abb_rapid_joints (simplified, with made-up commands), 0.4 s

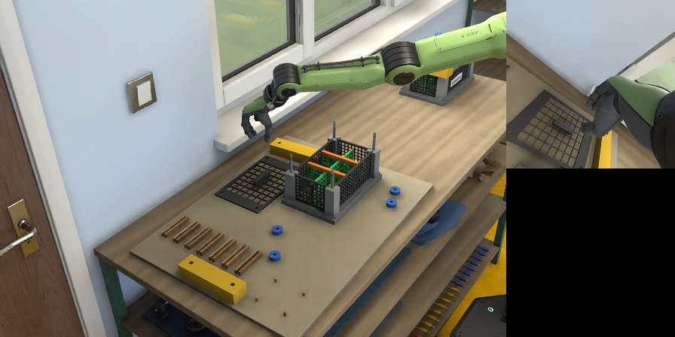R joints 52 53 26 -67 47, 433 -760 178, -9 0 -100, 2 -100 -1, 36, tips 15 21 125, 24 72 125, 7 72 125, -10 40 66. Torso joints 800. Base. Camera 1543 197 1037, -62 -55 -55, -63 77 -6
MoveAbsJ [51.5,53.1,25.5,-67.0,46.8], v10, fine, tool0;
g_MoveTo 35.7;
Set_thumb [15.2,21.4,124.6];
Set_index [23.5,71.8,125.4];
Set_middle [6.8,72.5,125.3];
Set_ring [-10.0,40.2,65.8];
Set_torso [800.4];
Set_base [0.0,0.0,0.0];

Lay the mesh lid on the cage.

MoveAbsJ [51.8,53.3,25.8,-67.3,46.5], v10, fine, tool0;
Set_thumb [15.5,20.9,124.6];
Set_ring [-10.0,40.2,65.9];
Set_torso [790.3];
